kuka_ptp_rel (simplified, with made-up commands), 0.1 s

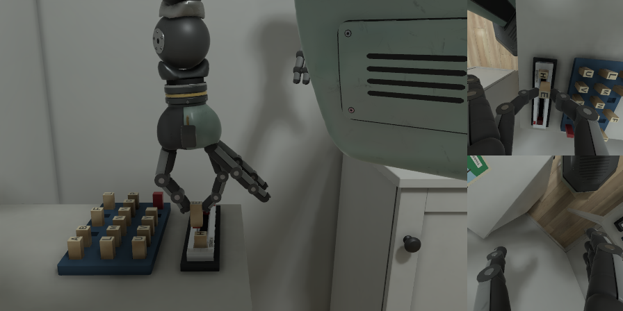R joints -8 122 7 113 -75 28 31, 412 -477 246, 0 0 -100, 0 100 0, 126, tips 0 -75 145, 23 74 147, 0 74 147, -23 74 147. L joints 102 10 -106 115 -70 9 54, 376 -14 90, -7 -1 -100, 76 64 -6, 14, tips 0 16 145, 23 -102 130, 0 -16 147, -23 -103 129. Torso joints 703. Base. Camera -24 403 325, 59 -76 -27, -78 -62 1

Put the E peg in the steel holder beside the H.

L: PTP_REL {A1 0.02, A2 -0.45, A3 0.06, A4 -0.28, A5 -0.25, A6 0.49, A7 0.16}
L: GRIP(0.4)
